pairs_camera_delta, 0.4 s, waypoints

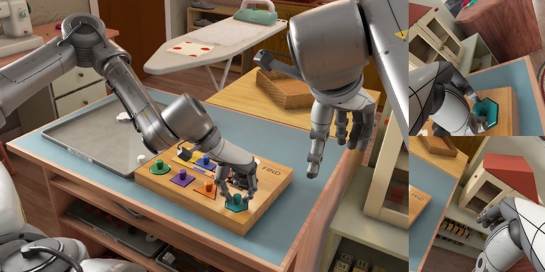R 200 28 594, -1 87 50, 71 -34 61, 104, tips 9 -10 133, 25 112 135, 7 113 135, -11 113 131. L 76 142 855, 4 87 50, -100 -1 10, 11, tips 16 -32 134, 17 -70 135, 7 -47 73, -11 -45 65. Camera 611, 1 -87 -50

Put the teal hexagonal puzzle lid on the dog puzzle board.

R: position x=+0 y=+0 z=+0 rotation rx=+0.0 ry=+0.0 rz=-0.1 | L: position x=+0 y=+0 z=+0 grip=+26 thumb thumb_x=-3 thumb_y=+18 thumb_z=+0 index index_x=-1 index_y=-14 index_z=+0 middle middle_x=+0 middle_y=+0 middle_z=+7 ring ring_x=+0 ring_y=+1 ring_z=+5
